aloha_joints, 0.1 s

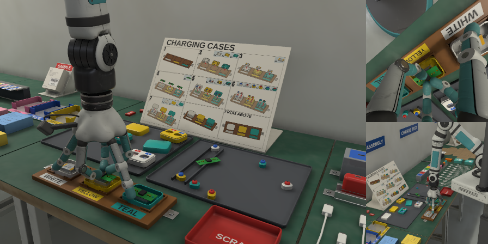R joints -29 42 132 1 6 6, 363 169 34, 0 0 -100, 93 37 0, 11, tips 0 -13 133, 102 -33 138, 8 11 133, -8 11 133, -102 -33 138. Torso joints 781. Base. Camera 136 -395 370, 58 74 -35, 79 -61 2
[-0.505, 0.734, 2.305, 0.012, 0.102, 0.109, 0.07, 0.000, -0.013, 0.133, 0.102, -0.033, 0.138, 0.008, 0.011, 0.133, -0.008, 0.011, 0.133, -0.102, -0.033, 0.138, 0.781, 0.000, 0.000, 0.000]

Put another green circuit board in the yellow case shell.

[-0.504, 0.753, 2.298, 0.010, 0.091, 0.107, 0.04, 0.000, -0.011, 0.132, 0.106, -0.035, 0.135, 0.007, 0.010, 0.132, -0.006, 0.009, 0.131, -0.103, -0.033, 0.137, 0.781, 0.000, 0.000, 0.000]
